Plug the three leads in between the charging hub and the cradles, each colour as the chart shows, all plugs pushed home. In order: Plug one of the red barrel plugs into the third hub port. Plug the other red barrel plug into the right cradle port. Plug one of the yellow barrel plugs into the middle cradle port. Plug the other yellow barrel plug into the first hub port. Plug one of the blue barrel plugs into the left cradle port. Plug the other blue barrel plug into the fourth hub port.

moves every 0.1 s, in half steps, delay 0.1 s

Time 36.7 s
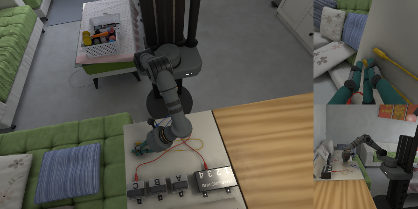C559 R456697303428569489520536591014e490616358

R498494498500496500500
R498484498500492500500
R500468498500486500500
R504458499500480500500
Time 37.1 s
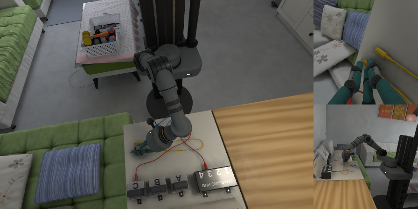C559 R456696303428569487518536591014e490615359

R511462496500472500500
R514470490500464500500
R521482485500458500500
R525490482500452500500
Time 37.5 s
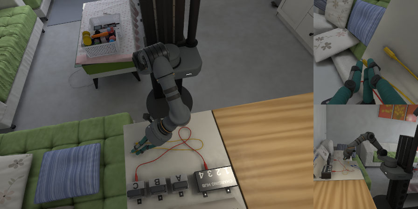C559 R458688301433568472498537593014e487608368

R530494481502448500500
R530496481502448498500e473486550
R530496481500448498500
R530496481500448498500
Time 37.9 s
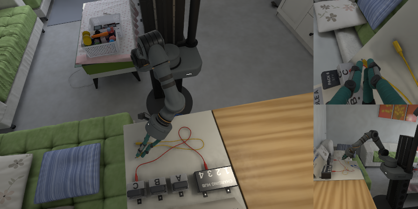C559 R464686297447568450464536586014e482603379

R530496481500448498500
R528496480500448500500
R528496480500448500500
R528498480500448498500
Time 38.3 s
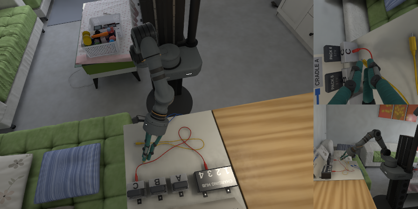C559 R470685293470568433434536566014e476600387

R526506478500448498500
R524514478500450500500
R522524477500456500500
R518530477500460498500
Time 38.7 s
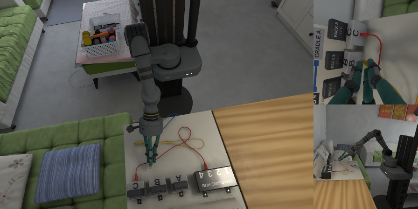C559 R477687289497569427414536537014e469601389

R511524482500470498500
R504516487498482500500
R503506492498492500500
hold
